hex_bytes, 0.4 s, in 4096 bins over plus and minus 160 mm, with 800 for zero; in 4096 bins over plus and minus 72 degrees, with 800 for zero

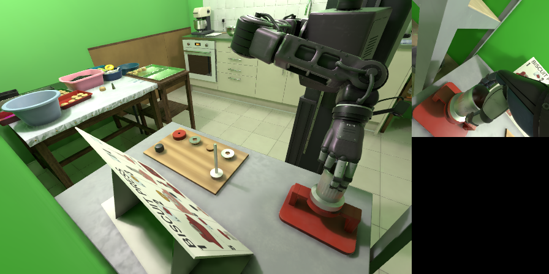R 266 327 289, 1 100 1, -51 1 -86, 59, tips 12 3 105, 20 75 105, 5 75 105, -8 34 53, -18 33 47. Base. Camera 1327, -4 58 81, 100 7 0

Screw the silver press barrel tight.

7FB7FA7FE7FA7F73885007FF8278007F77C58017F67C38008017FB80C7F680581D800800800
